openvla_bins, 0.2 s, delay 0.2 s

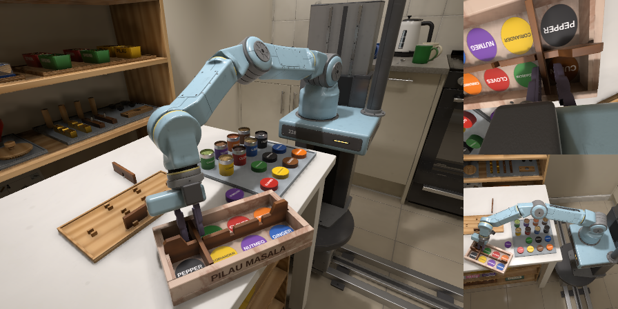R -66 145 502, 21 98 6, -90 22 -37, 19. Base. Camera 400, -3 -89 -46

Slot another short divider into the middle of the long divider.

121 110 125 131 140 135 68 128 128 128
